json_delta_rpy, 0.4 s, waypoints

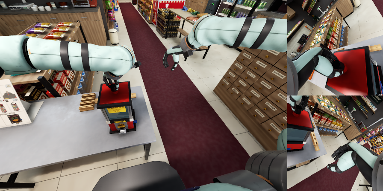R 508 -234 383, 0 0 -100, 87 49 0, 22, tips 13 22 104, 18 57 105, 4 57 105. L 479 41 331, 0 0 -100, -77 -64 0, 24, tips 13 -19 104, 18 -56 105, 3 -56 105. Base. Head -12 45. Camera 107 -19 672, 64 -15 -75, -21 -98 1

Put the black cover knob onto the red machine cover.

{"right": {"position": {"x": 0.0, "y": 0.7, "z": 0.1}, "rotation": {"roll": -0.1, "pitch": 0.0, "yaw": 0.0}, "thumb": {"thumb_x": 0.0, "thumb_y": 0.1, "thumb_z": 0.0}, "middle": {"middle_x": 0.1, "middle_y": 0.9, "middle_z": 0.0}}, "left": {"position": {"x": -0.1, "y": 0.3, "z": -1.7}, "rotation": {"roll": -0.3, "pitch": -0.3, "yaw": -33.4}, "grip": 0.11, "thumb": {"thumb_x": 1.7, "thumb_y": -15.4, "thumb_z": -4.0}, "index": {"index_x": -0.8, "index_y": 11.8, "index_z": -3.7}, "middle": {"middle_x": 0.2, "middle_y": 2.6, "middle_z": -1.0}}, "base": {"forward": 0.0, "left": 0.1, "turn_left": 0.0}, "head": {"pan": 0.1, "tilt": 0.0}}
